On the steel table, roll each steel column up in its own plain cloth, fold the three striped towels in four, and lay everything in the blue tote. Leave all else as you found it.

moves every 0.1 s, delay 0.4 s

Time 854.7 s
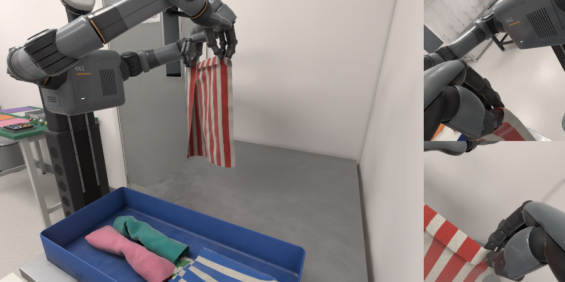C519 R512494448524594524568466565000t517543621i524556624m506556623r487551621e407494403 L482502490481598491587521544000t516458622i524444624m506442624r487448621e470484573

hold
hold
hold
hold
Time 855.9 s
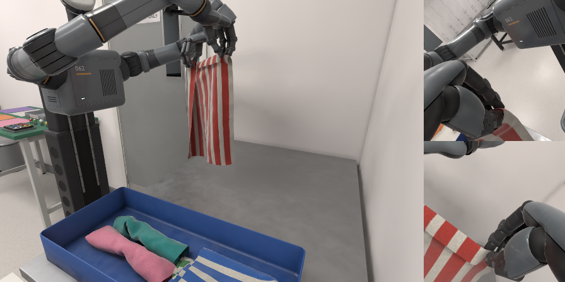C519 R512494448525594524568466565000t517543621i524556624m506556623r487551621e407494403 L482502490481598491587521544000t516458622i524444624m506442624r487448621e470484573

hold
hold
hold
hold
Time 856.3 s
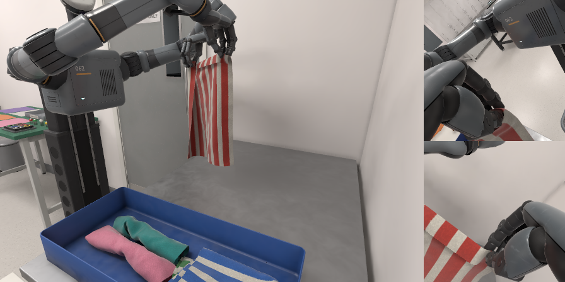C519 R512494448525594524568466565000t517543621i524556624m506556623r487551621e407494403 L482502490481598491587521544000t516458622i524444624m506442624r487448621e470484573

hold
hold
hold
hold
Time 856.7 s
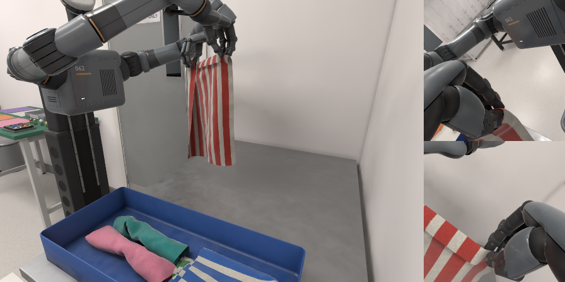C519 R512494448525594524568466565000t517543621i524556624m506556623r487551621e407494403 L482502490481598491587521544000t516458622i524444624m506442624r487448621e470484573

hold
hold
hold
hold
hold
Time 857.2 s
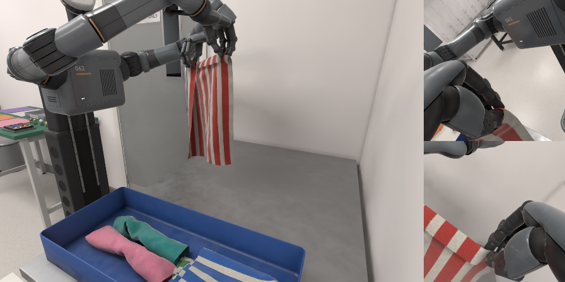C519 R512494448525594524568466565000t517543621i524556624m506556623r487551621e407494403 L482502490481598491587521544000t516458622i524444624m506442624r487448621e470484573

hold
hold
L510505505500498500500
L520509508500496500500e499500503
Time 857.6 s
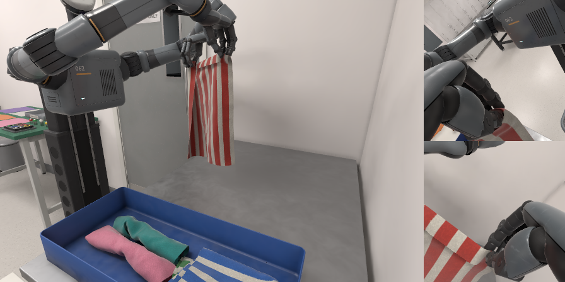C519 R512494448525594524568466565000t517543621i524556624m506556623r487551621e407494403 L482502490481598491587521544000t516458622i524444624m506442624r487448621e470484573

L524512509500495500500
L523511507500494499500
L522512504500494500500
L520511501500495500500
L519511498500495500500
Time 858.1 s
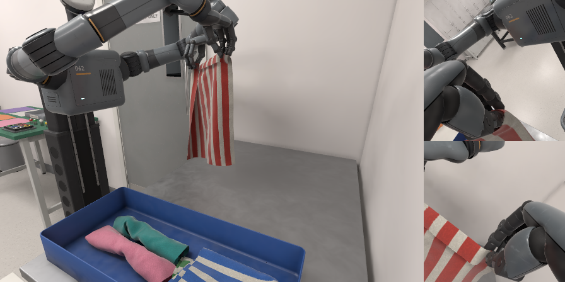C519 R512494448525594524568466565000t517543621i524556624m506556623r487551621e407494403 L488505492481598490585521548000t516458622i524444624m506442624r487448621e470484574

L519511496500494499500
L519512495500493499500t503485494
L518512495500493500500
L517511494500494500500
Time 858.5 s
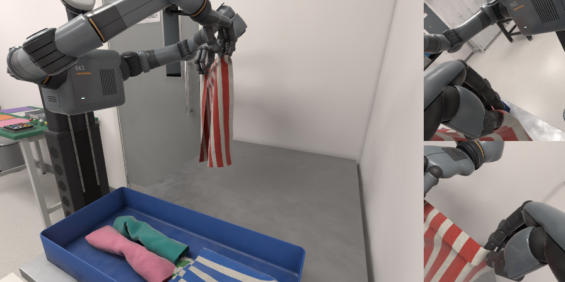C519 R512494448525594524568466565000t517543621i524556624m506556623r487551621e407494403 L496509494482598489582521554000t516458622i524444624m506442624r487448621e471486573

L516510493500494500500m500506498
L510507495
hold
L500500500500500499500m500506497
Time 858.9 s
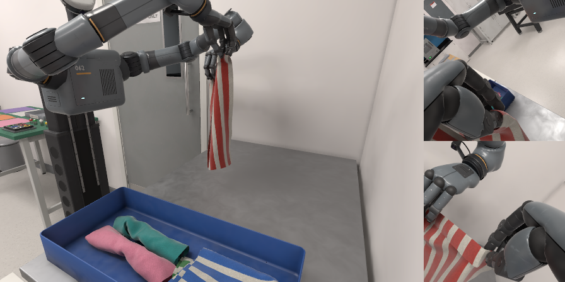C519 R512494448525594524568466565000t517543621i524556624m506556623r487551621e407494403 L505515492483598487575521562000t516458622i524444624m506442624r487448621e473489569

L499499501
hold
hold
hold
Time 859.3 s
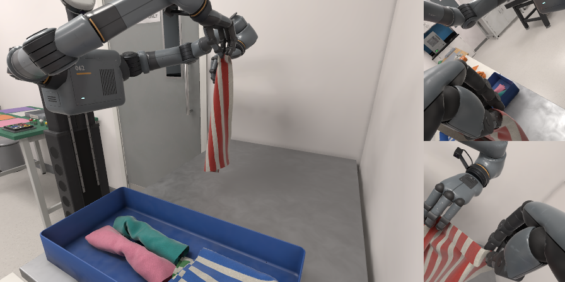C519 R512494448525594524568466565000t517543621i524556624m506556623r487551621e407494403 L509518490484598486573521565000t515458622i524444624m506442625r487448621e473490567

hold
hold
hold
hold
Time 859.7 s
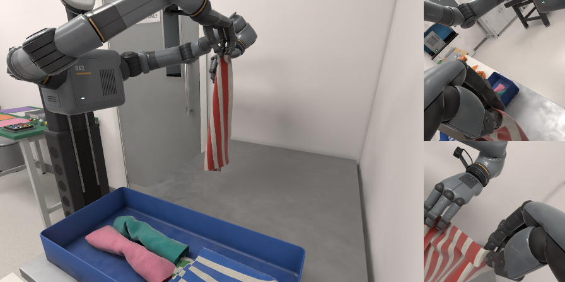C519 R512494448525594524568466565000t517543621i524556624m506556623r487551621e407494403 L509517490485598486573521565000t516458622i524444624m506442624r487448621e473490567

hold
hold
hold
hold
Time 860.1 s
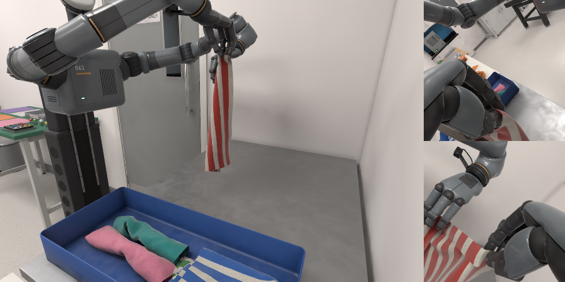C519 R512494448525594524568466565000t517543621i524556624m506556623r487551621e407494403 L509517490485598486573521565000t516458622i524444624m506442624r487448621e473490567

hold
hold
hold
hold
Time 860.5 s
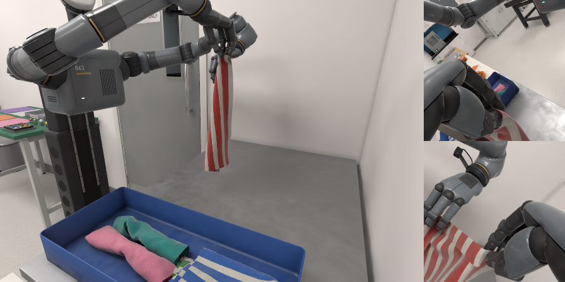C519 R512494448525594524568466565000t517543621i524556624m506556623r487551621e407494403 L509517490485598486573521565000t516458622i524444624m506442624r487448621e473490567

L500500500t503486494i499510496
Lt503493498i500506498m500503499r500497500
Lt502503501i500499500m500500499r499494500
L500500500t501508502i500496500m500498500r499493500
Lt501509502i500496500
Lt501508501i500496500
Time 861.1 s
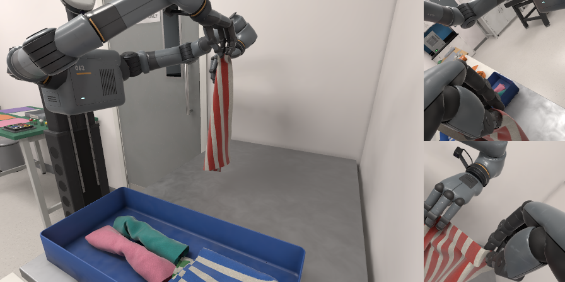C519 R512494448525594524568466565000t517543621i524556624m506556623r487551621e407494403 L509517490484598486573521565000t515458622i524444624m506442624r487448621e473490567

Lt500506500i500496500m500497500r500496500
L500499500t500503500
hold
hold
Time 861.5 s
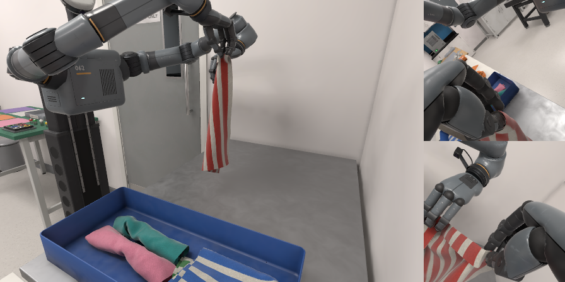C519 R512494448525594524568466565000t517543621i524556624m506556623r487551621e407494403 L509518490484598486573521565008t517465624i525441624m506440624r486441621e473490567

L500500500t500502500i500497500m500497500r500497500
hold
L500499500
hold
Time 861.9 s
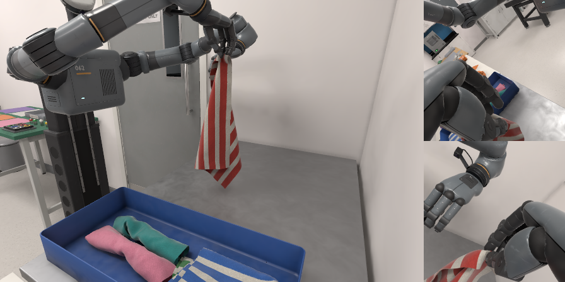C519 R512494448525594524568466565000t517543621i524556624m506556623r487551621e407494403 L509517490484598486573521565015t517469624i525438624m506438624r486437621e473490567

Lt500503500i500497500m500497500r500497500
L500500500
hold
hold
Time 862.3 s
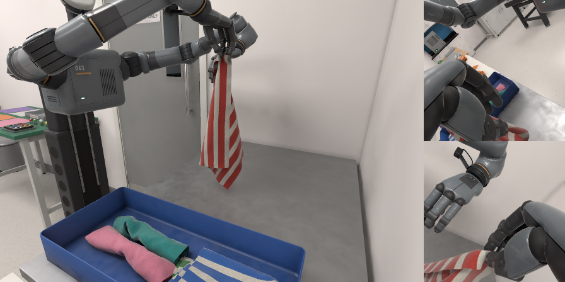C519 R512494448525594524568466565000t517543621i524556624m506556623r487551621e407494403 L509517490484598486573521565019t517471624i525435624m506435624r486435621e473490567

L500499500t500503500i500497500m500497500r500497500
hold
L500499501
hold
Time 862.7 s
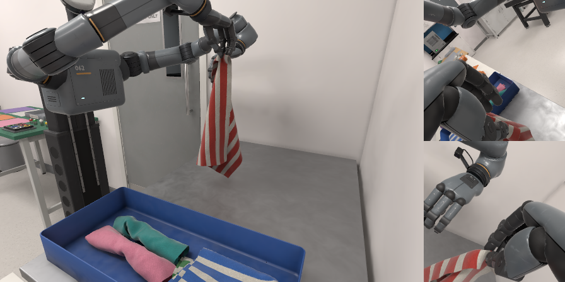C519 R512494448525594524568466565000t517543621i524556624m506556623r487551621e407494403 L510517490484598486573521565025t517474624i525432624m506432624r486432621e473490567

Lt500504500i500497500m500497500r500497500
L500499500t500503500
L501498502501499500500r500498500
L501496505502496501500e498494504
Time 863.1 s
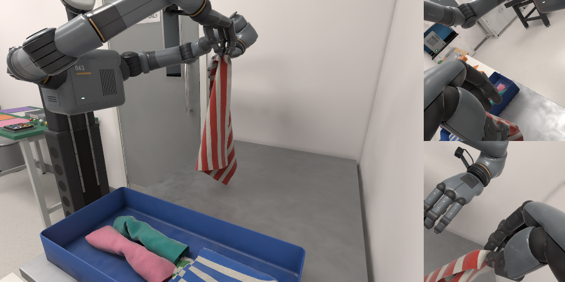C519 R512494448525594524568466565000t517543621i524556624m506556623r487551621e407494403 L510517490484598486573521565030t517476624i526430624m506430624r485429621e473490567

L502494509503493502500
L504492514504492502500
L506492517505492502500
L506493516504493503500
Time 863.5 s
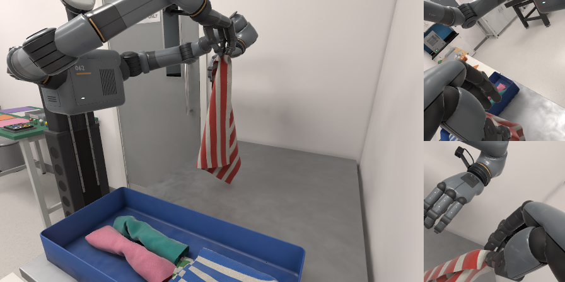C519 R512494448525594524568466565000t517543621i524556624m506556623r487551621e407494403 L510517490484598487573520566035t517479624i526427624m506427624r485427621e473489567

L506495513504492503500
L506499510504490505500
L506501508503488506500
L506503508502488506500
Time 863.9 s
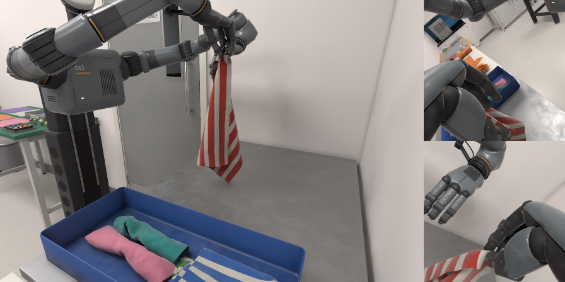C519 R512494448525594524568466565000t517543621i524556624m506556623r487551621e407494403 L512514496483598491564518574036t516479624i526427624m506427624r485427621e472487570

L506504508502488506500
L507505508503488507500
L507506507503488507500
L507507505503488506500
